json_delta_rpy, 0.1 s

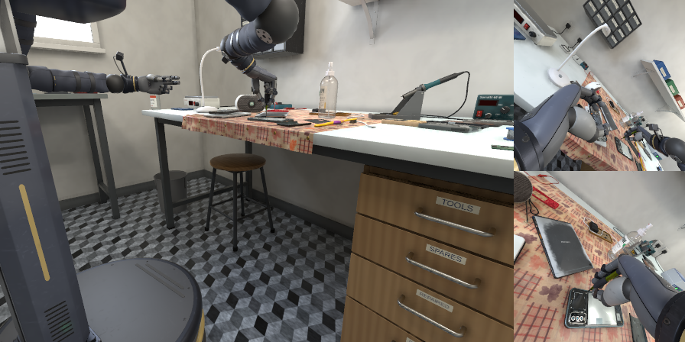R 587 -144 820, 17 -7 -98, 90 -40 18, 5, tips 14 36 124, 24 57 126, 7 54 125, -10 41 61, -22 40 55. L 471 230 904, 29 -96 0, -96 -29 0, 35, tips 15 -22 124, 24 -72 125, 6 -72 125, -10 -40 66, -22 -39 59. Base. Camera -222 -693 856, 77 56 -29, 59 -81 0

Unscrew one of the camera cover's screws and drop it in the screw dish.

{"right": {"grip": 0.00, "thumb": {"thumb_x": -0.2, "thumb_y": -1.1, "thumb_z": 0.0}}}
